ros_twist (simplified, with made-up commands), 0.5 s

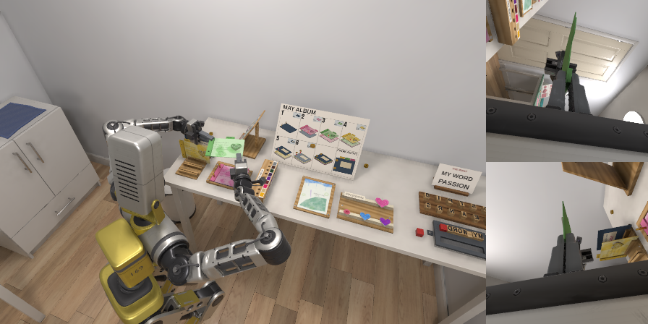R 489 34 221, 57 82 0, 0 0 -100, 1. L 468 204 223, 23 -97 0, 0 0 100, 7. Base. Camera -74 -665 1079, 46 54 -70, 75 -66 -2

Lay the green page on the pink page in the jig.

right_twist: {linear: {x: 0.000, y: -0.001, z: 0.000}, angular: {x: 0.00, y: 0.00, z: 0.00}}
right_gripper: {position: 0.000}
left_twist: {linear: {x: -0.008, y: 0.031, z: 0.000}, angular: {x: 0.06, y: -0.04, z: -0.03}}
left_gripper: {position: 0.060}
cmd_vel: {linear: {x: 0.000, y: 0.000}, angular: {z: 0.000}}
